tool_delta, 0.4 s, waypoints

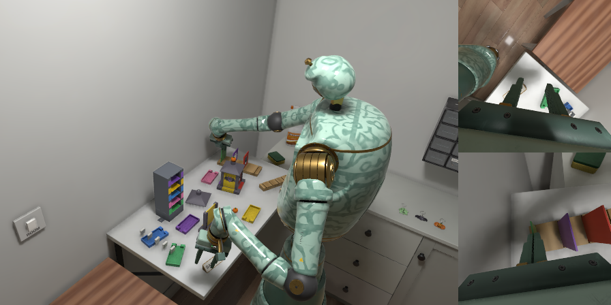R 40 989 1576, 19 87 46, 92 1 -40, 1. L -16 961 791, -26 96 -1, -96 -26 7, 45. Base. Camera 1082, 4 54 84, 100 -7 0

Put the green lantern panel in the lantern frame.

R509503471500498496499 L500500500 B500500500
